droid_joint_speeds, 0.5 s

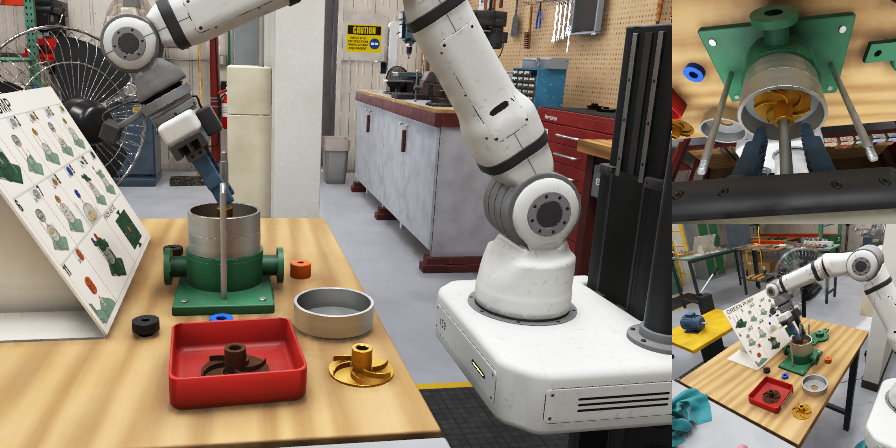R joints -1 26 88 0 94 1, 534 7 140, -50 0 -87, 0 -100 1, 36. Torso joints 370. Camera 516 869 319, -16 -96 -25, -99 15 3

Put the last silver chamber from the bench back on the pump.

[-0.01, -0.11, -0.26, 0.01, 0.37, 0.01, 0.67, 0.000]
